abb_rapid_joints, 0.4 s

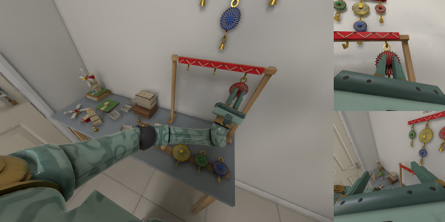R joints 101 49 -22 130 -110 81 10, 340 -114 665, 54 84 -8, 84 -53 9, 110. L joints 64 -1 -82 63 -63 -80 -54, 625 -75 335, 72 -18 67, 0 -96 -27, 17. Torso joints 322. Base. Head 24 42. Camera 148 34 585, 68 30 -67, 41 -91 0
T_ROB_R: MoveAbsJ [101.0,48.7,-21.8,129.8,-110.1,80.6,9.7], vmax, fine, tool0;
T_ROB_R: g_MoveTo 110.0;
T_ROB_L: MoveAbsJ [63.9,-1.1,-81.7,63.0,-63.2,-79.7,-53.5], vmax, fine, tool0;
T_ROB_L: g_MoveTo 16.9;
Set_torso [322.3];
Set_base [0.0,0.0,0.0];
Set_head [24.1,41.9];

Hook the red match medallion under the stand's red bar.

T_ROB_L: MoveAbsJ [63.9,-1.3,-81.7,62.7,-63.2,-79.6,-53.4], vmax, fine, tool0;
T_ROB_L: g_MoveTo 33.9;
Set_base [0.1,0.0,0.0];
